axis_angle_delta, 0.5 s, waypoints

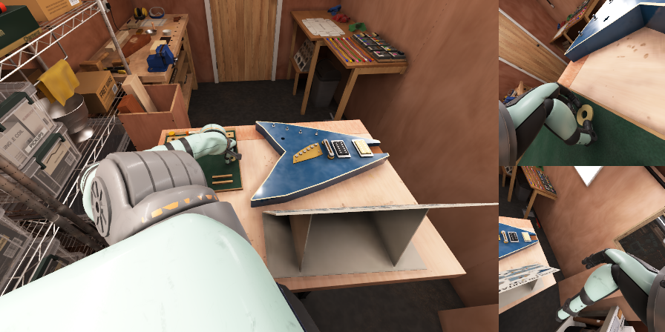R 339 38 574, 0 0 -100, 100 0 0, 81, tips 13 -10 103, 18 89 104, 3 90 105. L 248 590 8, 0 0 -100, -70 -71 0, 16, tips 14 -19 91, 14 -58 91, 5 -37 60. Base. Head 60 49. Camera 30 70 605, 33 57 -75, 87 -50 0

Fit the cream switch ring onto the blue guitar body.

right position: 0.0 0.0 0.0; thumb: 0.0 0.0 0.0
left position: 0.0 0.0 0.8; gripper: 0.1; thumb: 0.0 -0.3 -0.2; index: 0.1 0.5 -0.2; middle: 0.0 0.0 -0.5
head: -0.1 -0.1
